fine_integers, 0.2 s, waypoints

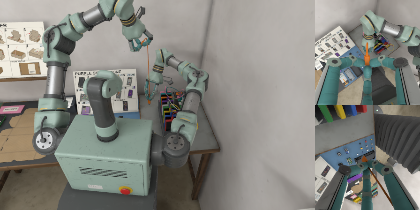R 507 -75 276, -44 24 -86, -73 46 51, 0, tips 0 -7 146, 9 2 149, -6 1 149. L 455 -48 605, 45 -21 -87, 3 -97 25, 8, tips 0 14 133, 13 -8 133, -7 -4 129. Base. Camera -389 -188 1002, 75 6 -66, 9 -100 2
50701,-7467,27607,13606,-24337,-6416,0,0,-746,14610,864,170,14875,-603,103,14918,45480,-4785,60450,28245,1214,6644,823,0,1386,13269,1263,-809,13277,-655,-361,12933,0,0,0

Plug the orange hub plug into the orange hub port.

50695,-7464,27605,13607,-24338,-6415,0,0,54,14210,-836,-530,13876,1197,-697,13818,45472,-4797,60460,28238,1215,6648,0,0,892,12959,692,-200,12843,-573,-323,12887,-2,4,-5
